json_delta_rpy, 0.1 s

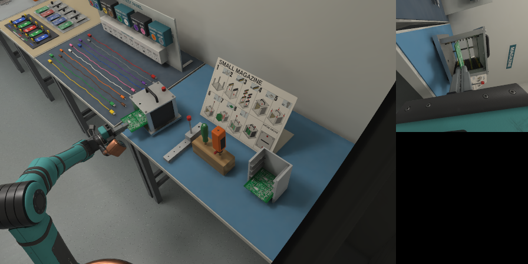R 680 340 71, 97 -25 1, 0 0 100, 0. Base. Camera 174 -600 1142, 47 45 -76, 61 -78 -8

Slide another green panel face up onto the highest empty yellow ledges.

{"arm": {"position": {"x": 7.4, "y": -1.5, "z": 0.3}}}
